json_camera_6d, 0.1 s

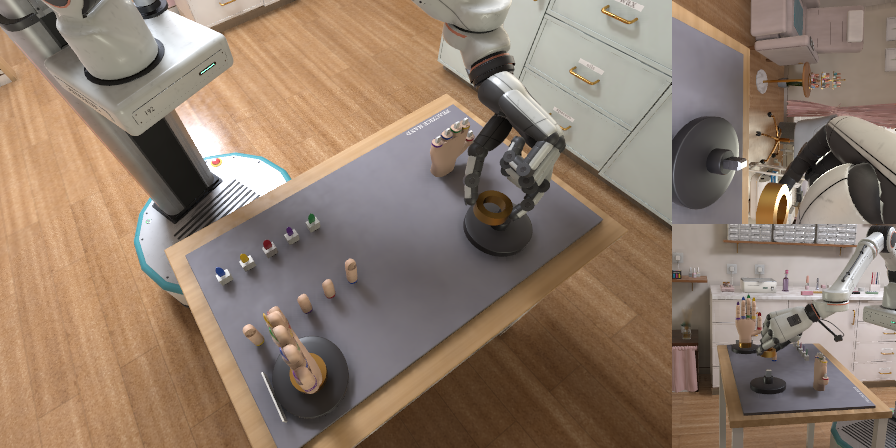R 266 -36 608, -28 92 26, 89 36 -29, 32, tips 21 29 176, 22 100 178, 9 64 89, -14 60 80, -31 60 73. Base. Camera 1373, -8 -52 -85
{"arm": {"position": [0.266, -0.036, 0.608], "rotation": [0.362, -0.150, 0.920, 0.888, 0.357, -0.292], "gripper": 0.032, "thumb": [0.021, 0.029, 0.176], "index": [0.022, 0.100, 0.178], "middle": [0.009, 0.064, 0.089], "ring": [-0.014, 0.060, 0.080], "little": [-0.031, 0.060, 0.073]}, "base": [0.000, 0.000, 0.000]}

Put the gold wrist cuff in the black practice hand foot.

{"arm": {"position": [0.300, -0.044, 0.626], "rotation": [0.364, -0.176, 0.915, 0.892, 0.348, -0.288], "gripper": 0.017, "thumb": [0.023, 0.048, 0.172], "index": [0.024, 0.082, 0.174], "middle": [0.009, 0.064, 0.089], "ring": [-0.015, 0.061, 0.080], "little": [-0.031, 0.060, 0.073]}, "base": [0.000, 0.000, 0.000]}
